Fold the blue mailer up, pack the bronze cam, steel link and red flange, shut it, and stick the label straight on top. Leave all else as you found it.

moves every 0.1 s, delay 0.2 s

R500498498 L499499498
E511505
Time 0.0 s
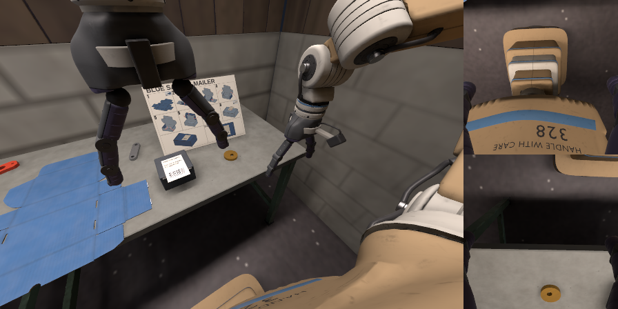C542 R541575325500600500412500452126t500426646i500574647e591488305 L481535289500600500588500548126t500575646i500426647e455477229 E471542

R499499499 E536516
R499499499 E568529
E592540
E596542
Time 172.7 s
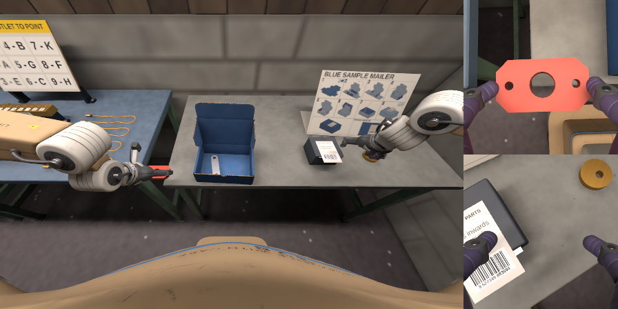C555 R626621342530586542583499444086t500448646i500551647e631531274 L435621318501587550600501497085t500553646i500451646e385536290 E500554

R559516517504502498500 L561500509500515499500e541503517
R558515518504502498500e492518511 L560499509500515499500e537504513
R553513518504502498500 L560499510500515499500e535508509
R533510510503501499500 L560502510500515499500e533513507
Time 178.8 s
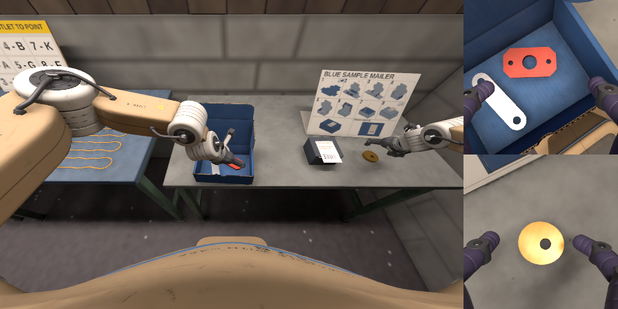C555 R663634353535582546580500440072t500451646i500539647e629544275 L498622332527586543584500446094t500555646i500445647e429539306 E500554

R448479475499491501500i500495500 L473482485498500501500
R443478474499490501500i500495500 L472489492
R441480475498490501500i500495500 L464497500
R441483477498491501500i500495500 L456503507499500501500
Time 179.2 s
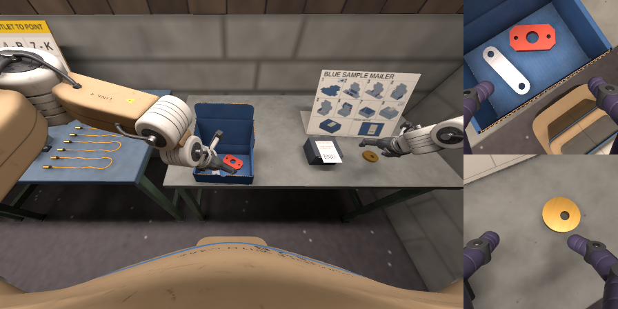C555 R647627346530582548585500448067t500451646i500534647e635537266 L489614322527587541584499446094t500555646i500445647e422533305 E500554

R437488480498491501500i500495500e495492510 L446507511
R434493483498491500500i500495500 L441508513500500500500
R435497485498492500500i500494500 L440508513501500499500
R435499486498492501500i500495500 L441508513
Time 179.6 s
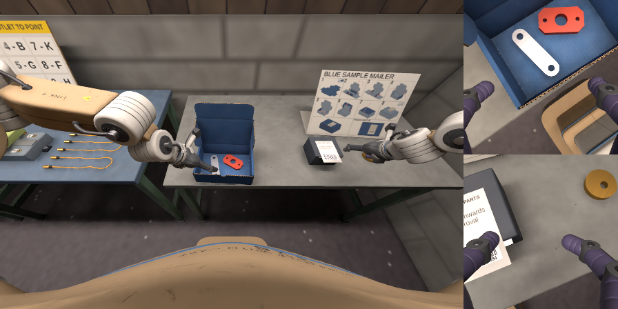C555 R621620337522583551592500461061t500450646i500528647e636534263 L471615325526588540584500446094t500555646i500445647e402534300 E500554

R435499487498492501500i500495500 L441508512502500500500e455506461
R435499487498492501500i500495500 L443508512e463503463
R434499487498491500500i500495500 L461505508
R435499486499491500500i500494500e439494548 L485501502501500499500
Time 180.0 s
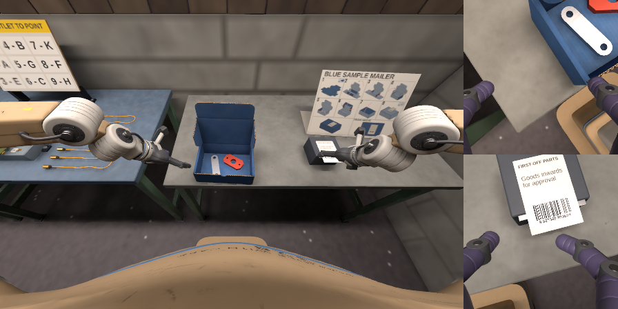C555 R594619331515584552596499473055t500450646i500522647e627532279 L446619331527587541584500446094t500555646i500445647e379537284 E500554

R435499486499492501500i500494500e428488543
R436499487499492501500i500494500e421481533
R435499486498492500500i500494500e420480522
R436498486498492500500i500494500e424484510
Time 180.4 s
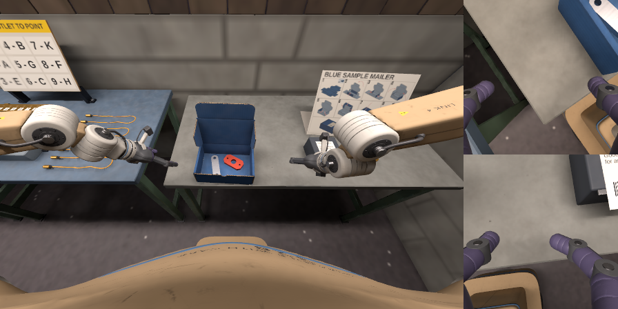C555 R565619326508585552599500485049t500450646i500516647e602529299 L436621333527586542584500446094t500555646i500445647e373538277 E500554

R437498487499492500500i500494500e435493503
R436499490499492501500i500494500e446502499 L502498499
R437502498499494501500t500507500i500493497e455507496
R440505508499496501500t500522498i500477486e460510494
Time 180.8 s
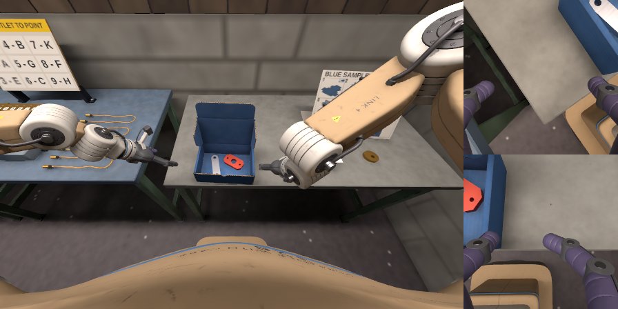C555 R538619321502586551600499498042t500450646i500509647e568522305 L436620333527586542584500446094t500555646i500445647e373538277 E500554

R441507516t500506500i500499500e464516493
R444507521t500505500e466520492
R465504515t500504501e480516495
R489500506t500505500e495506499 L501498499
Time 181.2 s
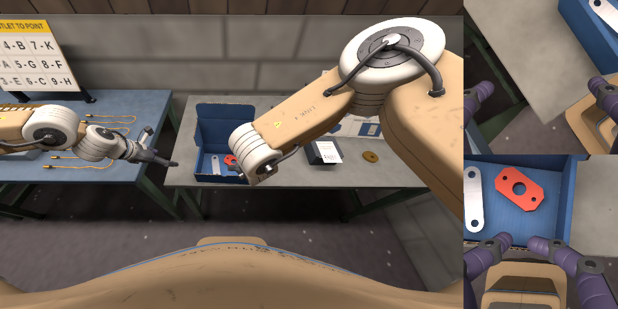C555 R510622323499587550600499503012t500465645i500494640e549527302 L436621333527586542584500446094t500555646i500445647e374538278 E500554

Rt500505500
Rt500505500
Rt500505500
Rt500505500
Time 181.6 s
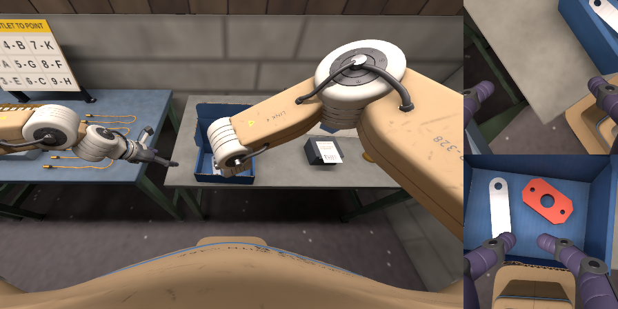C555 R501623328498587550600500504020t500468646i500504646e544531301 L437621333527586542584500446094t500555646i500445647e374538278 E500554

Rt500505500
R503499499t500505500 L503498499
Rt500505500
Rt500505500
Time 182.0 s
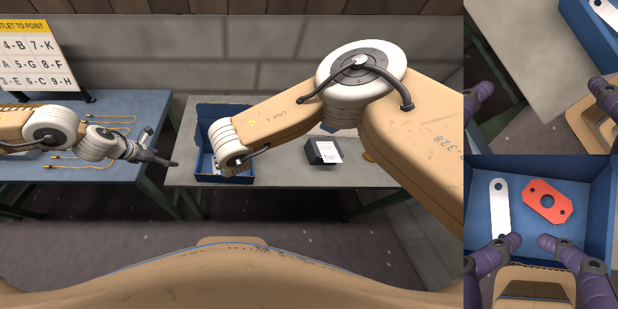C555 R501623328498587550600500504013t500474646i500504646e544531301 L436621333527586542584500446094t500555646i500445647e374538278 E500554

Rt500505500
Rt500505500
Rt500505500
Rt500505500
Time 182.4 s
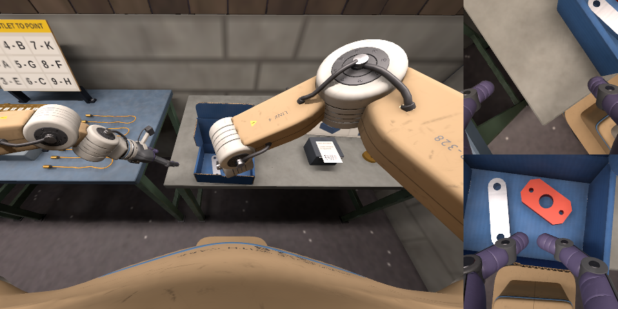C555 R501623328498587550600500504007t500480646i500504646e545531301 L437621333527586542584500446094t500555646i500445647e374538278 E500554

R507498496t500498500i500514500
R529494488t500485500i500526500
R551491481t500473500i500535500
R563490482500501500500t500468500i500536500e538478507
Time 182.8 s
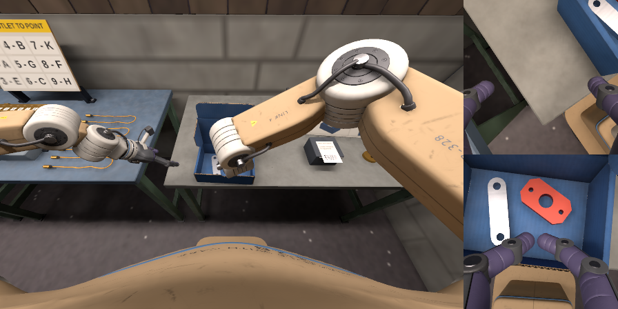C555 R502623327498587550600500504004t500485646i500506646e545530301 L437621333527586542584500446094t500555646i500445647e374538278 E500554

R566492488500503499500e538477504
R566495497500506499500e544486503
R564497505501508499500e554497502
R566499509501509499500e562503498
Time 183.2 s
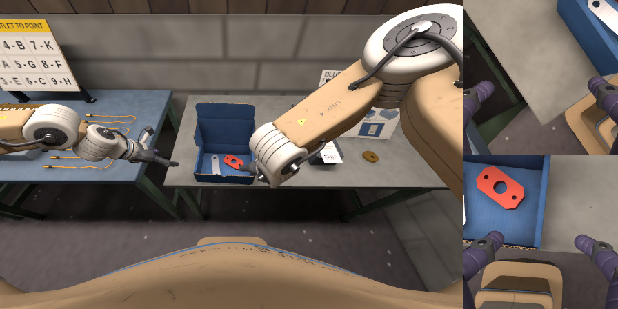C555 R527620321498586551600500502077t500452647i500545647e561523304 L437620333527586542584500446094t500555646i500445647e374538278 E500554

R565499510501509499500
R565499511501509499500i500501500
R563499510501508500500e574513475
R564499511501508500500e578522465
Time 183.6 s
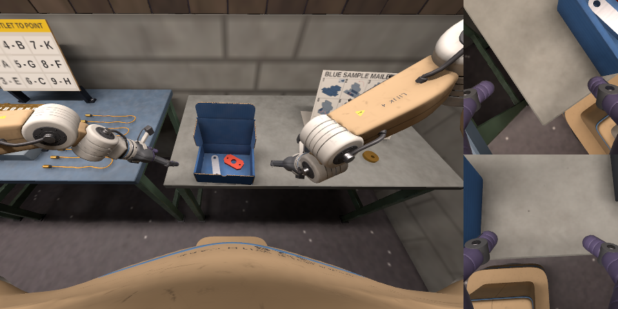C555 R555619325505585552599500490085t500448646i500550646e587522303 L437620333527586542584500446094t500555646i500445647e373538278 E500554

R566499511501509499500e569522456
R565499511501509499500e554515454
R563498511502508500500e544508454
R564498511502508500500e535504457
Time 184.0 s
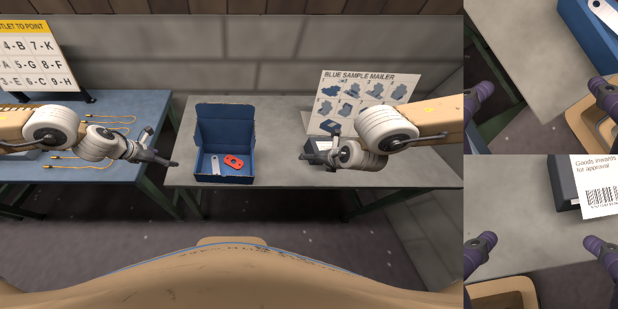C555 R582619330512585551597499477086t500448646i500551647e618529288 L437620333527586542584500446094t500555646i500445647e373538278 E500554

R563498511502508499500e526509462
R564500512502509499500e520512468
R564502513501509499500
R561507515502509500500
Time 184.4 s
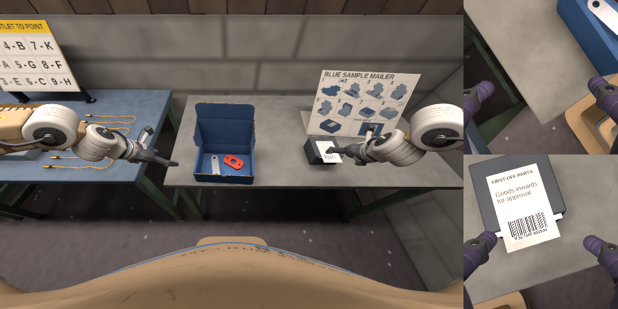C555 R610619336519584551594499465086t500448646i500551647e634532270 L437620333527586542584500446094t500555646i500445647e373538278 E500554

R559513518502509500500
R558517520502509499500 L499499499
R555518521502509499500
R555520522502510499500
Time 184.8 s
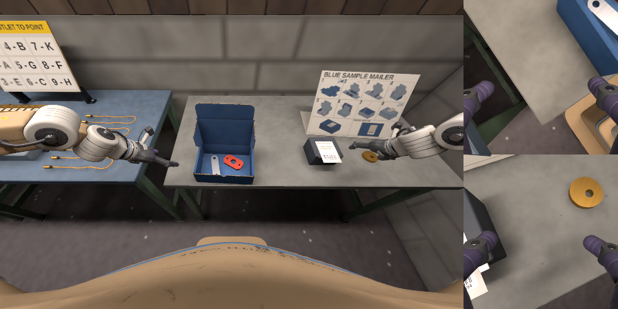C555 R638624343526583548588500453086t500448646i500551647e637536264 L436621333527586542584500446094t500555646i500445647e373539278 E500554

R547518520502509499500
R527510513
R507501504
hold
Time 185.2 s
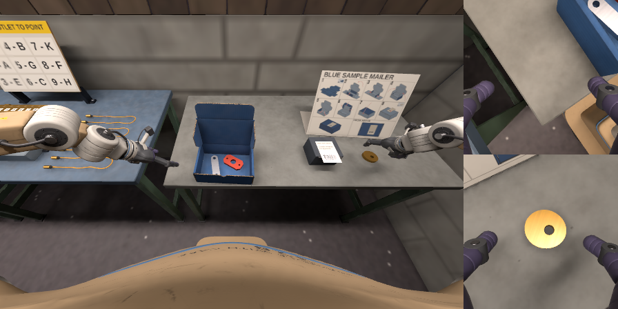C555 R662633351533583546581500441086t500448646i500551647e631543273 L436621333527586542584500446094t500555646i500445647e373539278 E500554

hold
hold
hold
R497499500
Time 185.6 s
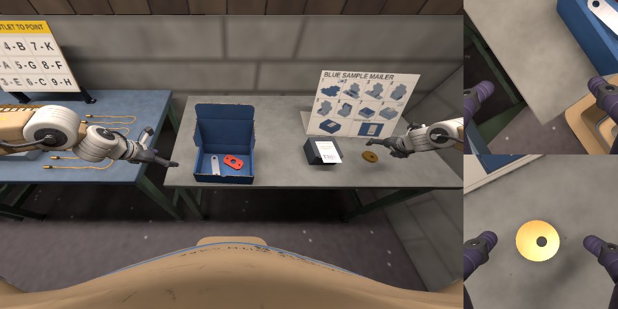C555 R664633353534582546580500440086t500448646i500551647e630544275 L436621333527586542584500446094t500555646i500445647e373539278 E500554

R496499500500501500500
hold
R498498499
hold
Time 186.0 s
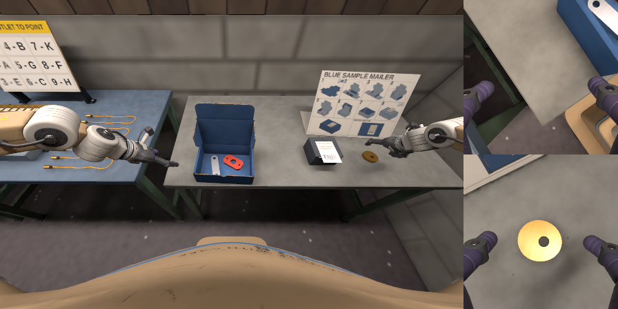C555 R663633353534582546580500440086t500448646i500551647e630544275 L436621333527586542584500446094t500555646i500445647e373539278 E500554

hold
R501516502
R504533505
R503536504
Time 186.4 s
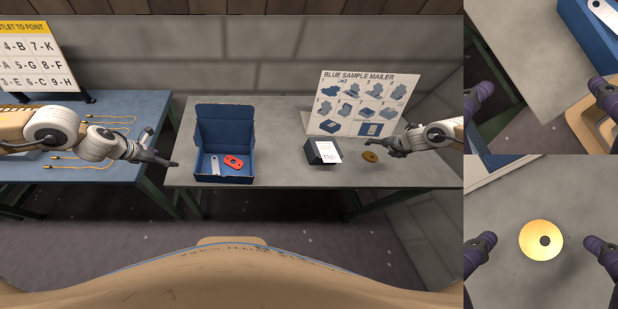C555 R663634353535582546579500439086t500448646i500551647e630544275 L436621333527586542584500446094t500555646i500445647e373539278 E500554

R500528501
R499514498
hold
hold
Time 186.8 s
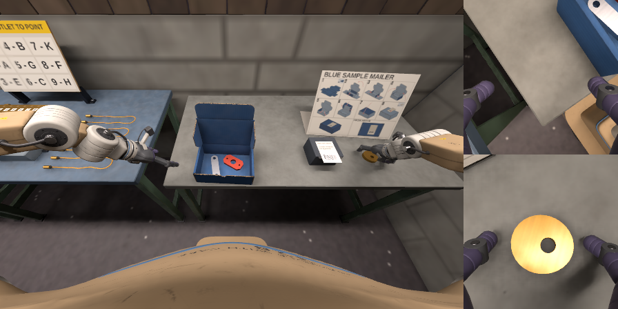C555 R665648355534582545580500439086t500448646i500551646e621556281 L436621333527586542584500446094t500555646i500445647e373539277 E500554

hold
Rt500505500i500495501
Ri500495500
Ri500495500
Rt500502500i500495500
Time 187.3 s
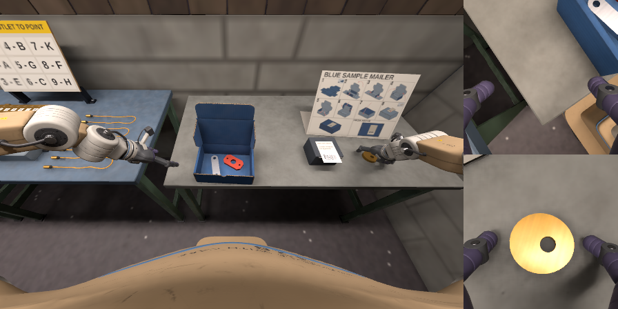C555 R665649355535582546580500439084t500449646i500550646e621558281 L436621333527586542584500446094t500555646i500445647e373539278 E500554

Ri500494500
Rt500502500
Rt500497500
Ri500494501
hold
hold
Ri500495500
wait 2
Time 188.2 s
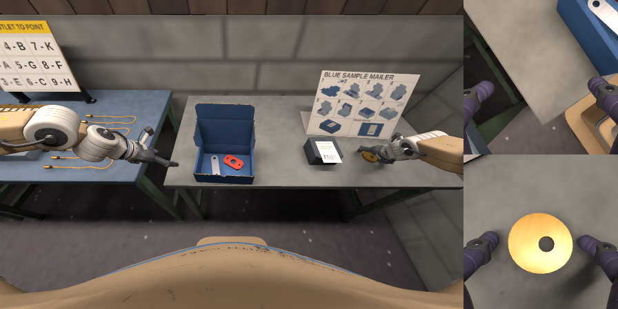C555 R665649355535582545579499439078t500450646i500545647e621558282 L436621333527586542584500446094t500555646i500445647e373539278 E500554

Rt500508500i500491500
Rt500522498i500472495
Rt500533494i500455487
Rt500533491i500454482
Rt500535489i500453481
R498497499t500535489
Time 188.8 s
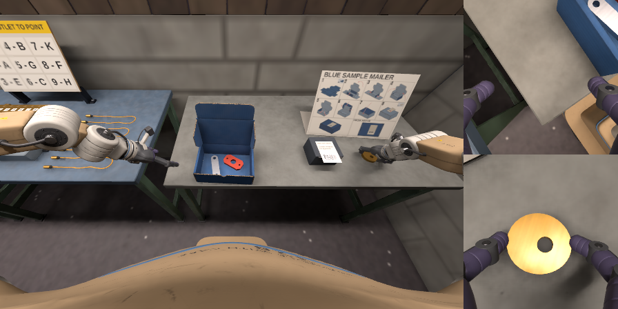C555 R665649355535582545579500439058t500461646i500535646e621558282 L436621333527586542584500446094t500555646i500445647e373539278 E500554

R499488499
R499477499i500453480
R499464498
R499458498
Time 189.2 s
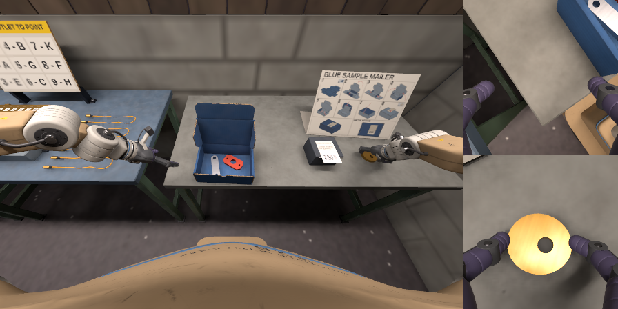C555 R664647355535582546580500439056t500462646i500535646e622556281 L436621333527586542584500446094t500555646i500445647e373539278 E500554

R499471498
R499487498
R499496499
hold
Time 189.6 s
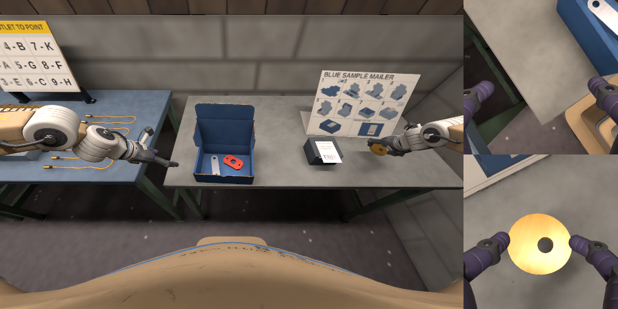C555 R665634355535582546580500439056t500462646i500535646e628546277 L436621333527586542584500446094t500555646i500445647e373539278 E500554

R495495497500499500500
R475488488500496500500
R454480478500492500500e519478476
R444476472499490500500
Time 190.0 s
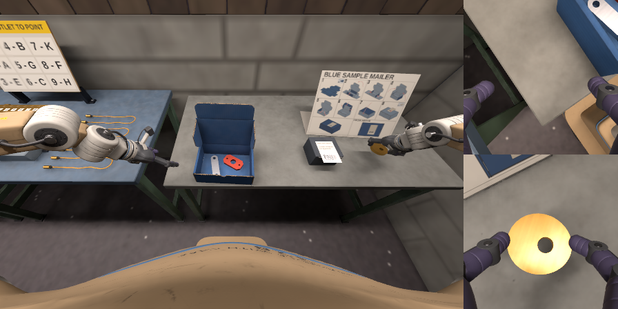C555 R664634354534582546580500440056t500462646i500535646e628545276 L436621333527586542584500446094t500555646i500445647e373539277 E500554

R442477472498490501500
R443478475498491501500
R441481476498491501500
R439487479498491501500
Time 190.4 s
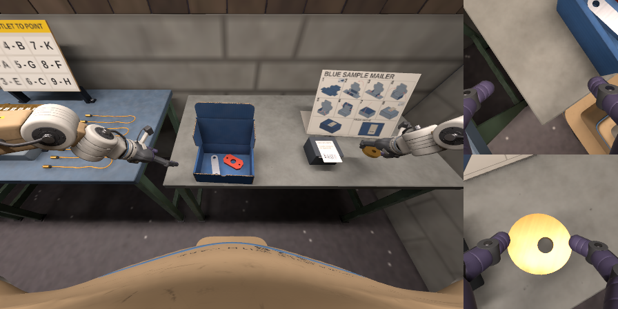C555 R642625344528582549587500451056t500462646i500535646e636536265 L436620333527586542584500446094t500555646i500445647e373538278 E500554

R436492483499491500500
R436496485499491500500e485493530
R435497486498491501500
R435498487498492501500
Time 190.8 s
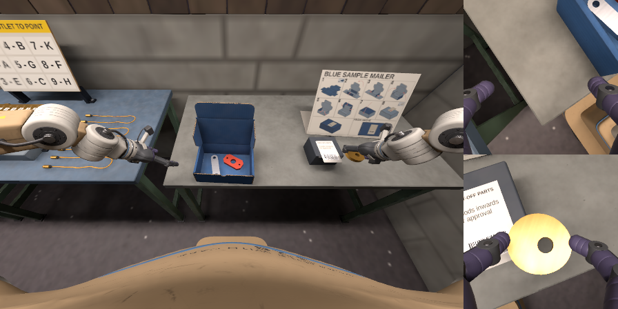C555 R616619336521583551593499463056t500462646i500535646e636534265 L436620333527586542584500446094t500555646i500445647e373538278 E500554

R434499487498492500500
R433498486498492500500
R435498487499492501500e444494548
R435498487499492501500e433489544
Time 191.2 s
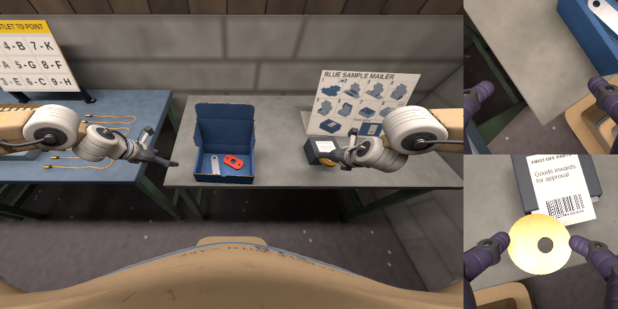C555 R589620330514584552597499475056t500462646i500535646e624532283 L436621333527586542584500446094t500555646i500445647e373539278 E500554

R436498486499492500500e425483535
R437498486498492500500e423482525
R437497486498492500500e424483514
R437498486499492500500e431490506
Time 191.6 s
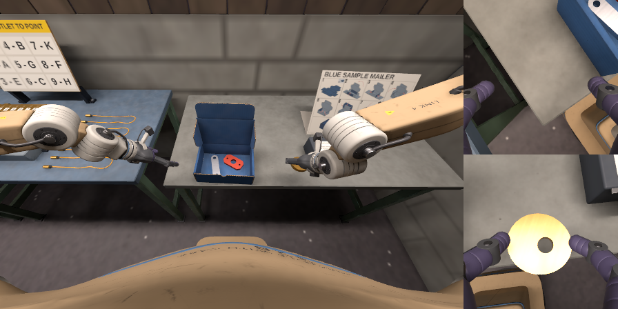C555 R561620325507585552599500487056t500462646i500535646e595528301 L437621333527586542584500446094t500555646i500445647e373539277 E500554

R436498487499491501500e437495499
R439500493499493501500e449499495
R444501502499495501500e461504494
R446504513e467510494
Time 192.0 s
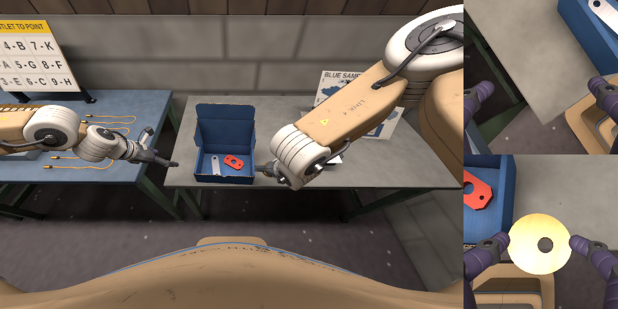C555 R533620320501586551600499499056t500462646i500535646e564523305 L437621333527586542584500446094t500555646i500445647e374539278 E500554

R449506521e469512493
R463505523e481515496
R477504524501499501500e495519500
R490504530e505519503
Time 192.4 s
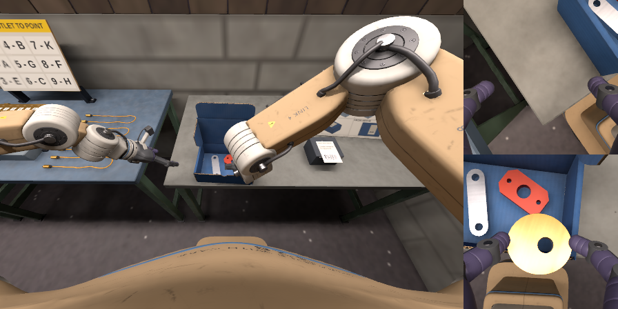C555 R509622325499587550600499503056t500462646i500535646e547526301 L437621333527586542584500446094t500555646i500445647e374538278 E500554

R498505536e509519504
R502507531e507515503
R504510520e504515501
R503513513e504517501
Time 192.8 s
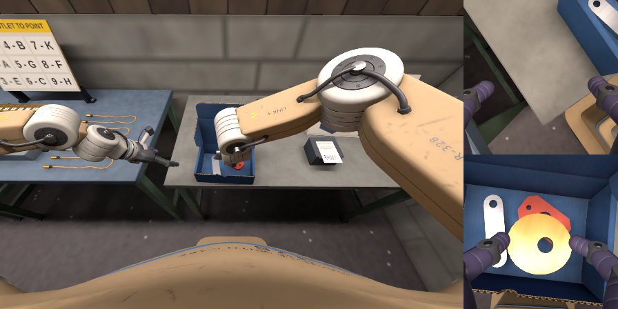C555 R501625338499587550600499503056t500462646i500535646e547534302 L437621333527586542584500446094t500555646i500445647e374539278 E500554

R503518509e501523499
R503525505e499527497
R503530502e501530496
R503527500e500530495
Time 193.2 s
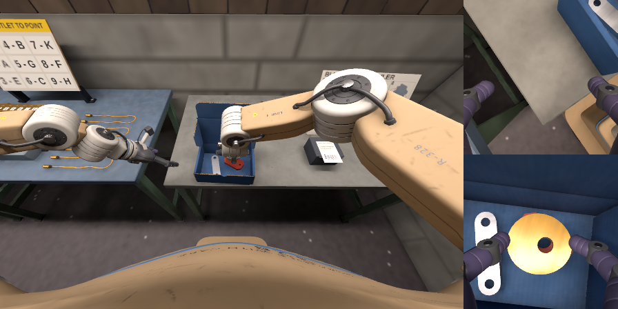C555 R502632345499587550600499504056t500462646i500535646e548541302 L437621333527586542584500446094t500555646i500445647e374538278 E500554

R502519500t500526493i500463487
R502510499t500509499i500486498
Rt500499500i500501500
Rt500497500i500503500
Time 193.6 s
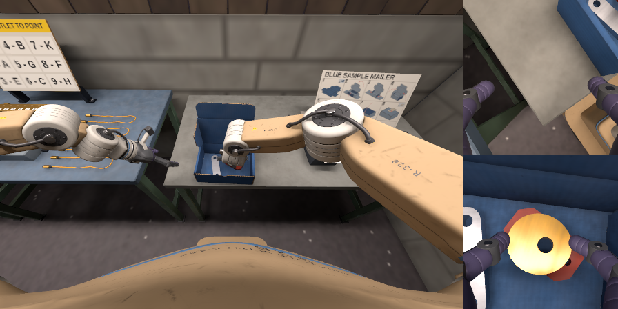C555 R502644346499587550600500504056t500462646i500535646e548553300 L437621333527586542584500446094t500555646i500445647e374538277 E500554

Rt500496500i500505500
Rt500495500i500507501
Ri500508501
Rt500499500i500508501
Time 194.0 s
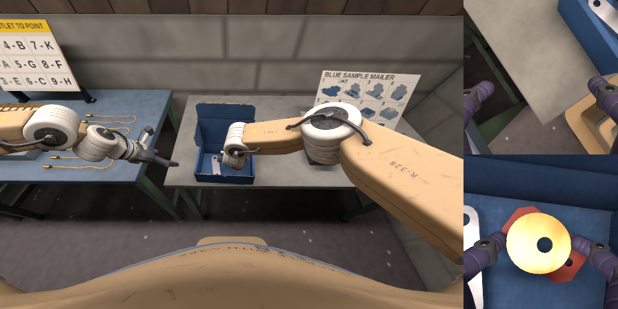C555 R502645346498586550600500504063t500458646i500538646e548553300 L437621333527586542584500446094t500555646i500445647e374539278 E500554

Rt500501500i500507500
Ri500506500
Ri500502500
Ri500498500
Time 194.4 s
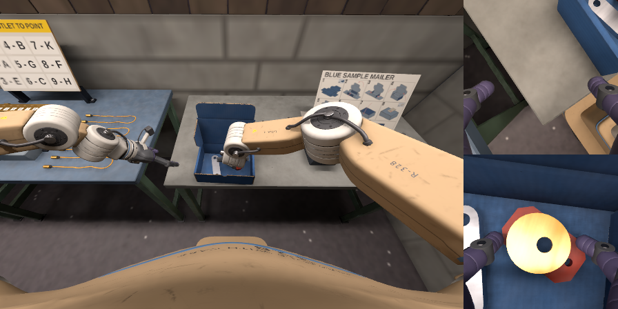C555 R502645346498586550600500504073t500455646i500544647e548553300 L437621333527586542584500446094t500555646i500445647e374539278 E500554

Ri500497500
Ri500497500
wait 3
R502498498
R503498497
R503498498
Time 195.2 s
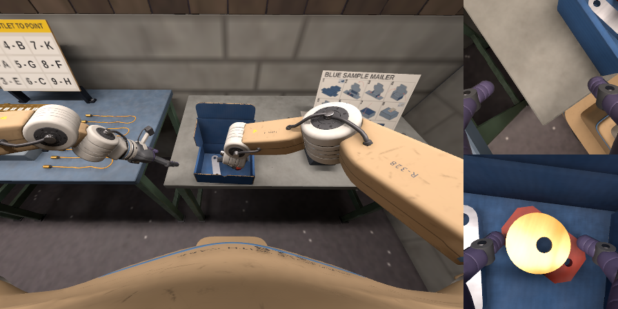C555 R502645346498586550600500504072t500456646i500544646e548553300 L437621333527586542584500446094t500555646i500445647e374539278 E500554

hold
hold
R501479498 L513477503493490494500t500494500i500503500
R501461497 L525456507486479488500t500485500i500512500
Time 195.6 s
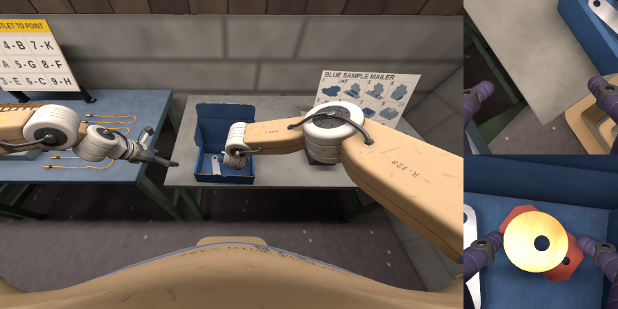C555 R503645346498586550600500504072t500456646i500544646e549553300 L437621333527586542584500446094t500555646i500445647e374539278 E500554

R502460495 L531449508484475486500t500487500i500512500
R502466492 L531448509483474485500t500493500i500512500
R500475488 L530448508483474484500t500498500i500512500
R499484483 L530447508483474484500t500498500i500512500
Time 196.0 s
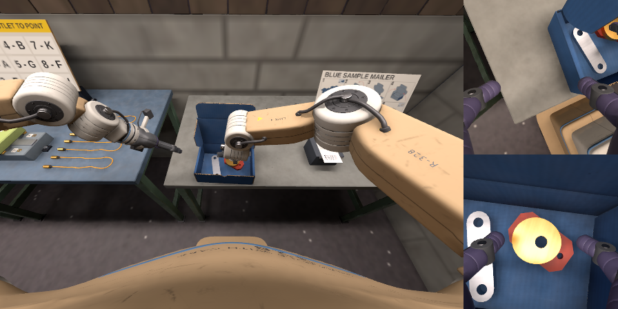C555 R503633345498586551600500504072t500456646i500544646e551545302 L445607336531588536593480469073t500543646i500454647e379531283 E500554

R500488473 L530448508483475485500t500496500i500512500
R502489466499501500500t500506500i500494500e495488499 L530448508483475485500t500489500i500512500e522477511
R507492470496505503500t500512500i500488500e501484502 L529451508484476486500t500488500i500512500
R511494477493511507500t500512500i500488500e511489504 L528454508485476486500t500488500i500507500
